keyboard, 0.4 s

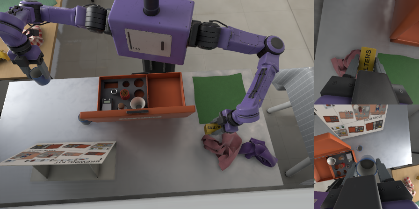R -473 709 441, 0 97 -24, -100 0 0, 55. L 261 958 297, -41 91 -2, -5 0 100, 44. Base. Camera 1111, -1 92 40, 100 1 0

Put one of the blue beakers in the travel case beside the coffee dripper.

R> x5 L> x3 B -75 0 0.1
